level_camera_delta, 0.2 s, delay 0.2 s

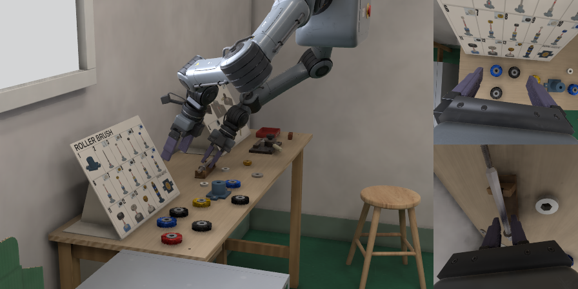R -34 670 2314, -54 81 -21, 84 50 -23, 24. L -121 488 1802, -40 90 18, 42 0 91, 94. Base. Camera 709, 0 25 97, 100 0 0

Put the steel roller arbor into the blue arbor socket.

R495506498500500500500 L500500500 B500500500
